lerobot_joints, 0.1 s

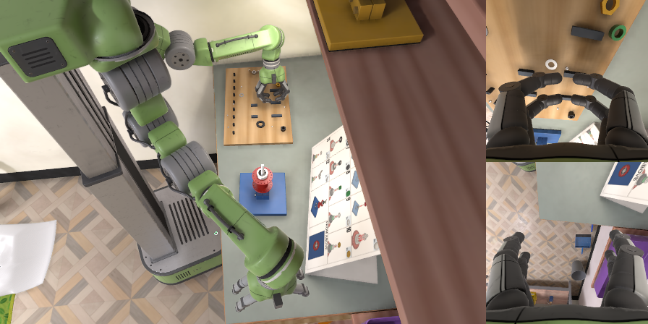R joints 75 -8 85 40 110 159 45, 192 -622 262, 0 0 -100, 98 -18 0, 126, tips 18 -74 147, 18 74 147, -18 74 147, -18 -74 147. L joints -11 5 34 55 50 -115 -144, 518 62 41, -5 -20 -98, 97 -24 0, 14, tips 19 15 130, 18 -15 131, -18 -14 131, -18 14 130. Torso joints 793. Base. Camera 110 -768 1062, 16 51 -85, 92 -38 -5
{"right_j1.pos": 75.4, "right_j2.pos": -7.8, "right_j3.pos": 84.8, "right_j4.pos": 39.7, "right_j5.pos": 110.1, "right_j6.pos": 159.1, "right_j7.pos": 45.4, "right_grip.pos": 100, "right_thumb_x.pos": 18.4, "right_thumb_y.pos": -73.8, "right_thumb_z.pos": 146.7, "right_index_x.pos": 18.4, "right_index_y.pos": 73.7, "right_index_z.pos": 146.7, "right_middle_x.pos": -18.4, "right_middle_y.pos": 73.7, "right_middle_z.pos": 146.7, "right_ring_x.pos": -18.4, "right_ring_y.pos": -73.7, "right_ring_z.pos": 146.7, "left_j1.pos": -10.6, "left_j2.pos": 5.2, "left_j3.pos": 33.6, "left_j4.pos": 55.0, "left_j5.pos": 50.3, "left_j6.pos": -115.3, "left_j7.pos": -144.2, "left_grip.pos": 11, "left_thumb_x.pos": 18.6, "left_thumb_y.pos": 15.0, "left_thumb_z.pos": 130.4, "left_index_x.pos": 18.4, "left_index_y.pos": -14.6, "left_index_z.pos": 130.9, "left_middle_x.pos": -18.4, "left_middle_y.pos": -14.4, "left_middle_z.pos": 130.7, "left_ring_x.pos": -18.4, "left_ring_y.pos": 14.3, "left_ring_z.pos": 130.4, "t1.pos": 793.3, "forward.pos": 0.0, "left.pos": 0.0, "turn_left.pos": 0.0}

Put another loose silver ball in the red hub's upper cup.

{"right_j1.pos": 75.4, "right_j2.pos": -7.8, "right_j3.pos": 84.8, "right_j4.pos": 39.7, "right_j5.pos": 110.1, "right_j6.pos": 159.1, "right_j7.pos": 45.4, "right_grip.pos": 100, "right_thumb_x.pos": 18.4, "right_thumb_y.pos": -73.8, "right_thumb_z.pos": 146.7, "right_index_x.pos": 18.4, "right_index_y.pos": 73.6, "right_index_z.pos": 146.7, "right_middle_x.pos": -18.4, "right_middle_y.pos": 73.6, "right_middle_z.pos": 146.7, "right_ring_x.pos": -18.4, "right_ring_y.pos": -73.6, "right_ring_z.pos": 146.7, "left_j1.pos": -10.8, "left_j2.pos": 6.6, "left_j3.pos": 30.7, "left_j4.pos": 53.8, "left_j5.pos": 48.3, "left_j6.pos": -111.5, "left_j7.pos": -146.6, "left_grip.pos": 5, "left_thumb_x.pos": 18.6, "left_thumb_y.pos": 9.9, "left_thumb_z.pos": 130.4, "left_index_x.pos": 18.4, "left_index_y.pos": -10.6, "left_index_z.pos": 130.9, "left_middle_x.pos": -18.4, "left_middle_y.pos": -10.4, "left_middle_z.pos": 130.7, "left_ring_x.pos": -18.4, "left_ring_y.pos": 10.3, "left_ring_z.pos": 130.4, "t1.pos": 793.3, "forward.pos": 0.1, "left.pos": 0.0, "turn_left.pos": 0.0}
